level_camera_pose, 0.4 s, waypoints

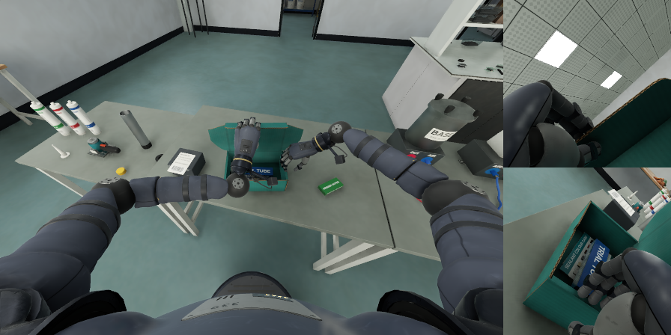R 163 544 428, -15 99 1, -99 -15 -1, 27, tips 15 25 124, 21 68 125, 4 68 126, -13 68 122, -28 70 109. L 14 371 475, 13 27 96, -16 96 -25, 0, tips 15 -39 124, 19 -55 126, 4 -53 125, -13 -50 122, -27 -51 108. Base. Head 0 52. Camera 642, 0 78 62, 100 0 0
R541636357485599501401485499027t500500500i500500500m500500500r500500500l500500500 L504593369513527596484596475000t500500500i500500500m500500500r500500500l500500500 B500500500 E500500

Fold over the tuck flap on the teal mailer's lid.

R541637357486599500401486499029m500502501 L504593369513527596485596475022t500511500i501489499m500488500r501487500l499486501 E500499
